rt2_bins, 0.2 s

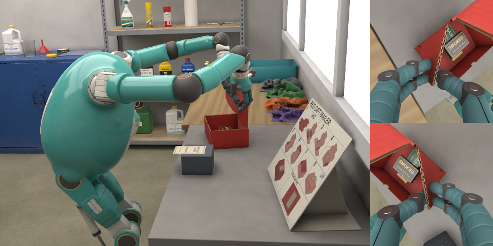R 564 -131 990, 8 39 -92, 66 -71 -25, 0, tips 0 -8 145, 12 5 146, -12 7 146. L 562 152 988, 6 -41 -91, -63 -72 29, 0, tips 0 6 145, 12 -7 145, -12 -10 146. Base. Camera 239 -1799 1463, 6 95 -30, 100 -7 -4

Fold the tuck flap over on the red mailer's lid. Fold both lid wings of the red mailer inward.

0 124 134 128 139 149 96 254 128 128 128 128 128 128 128 128 128 124 122 129 118 150 158 255 128 128 128 128 128 128 128 128 128 128 128 128
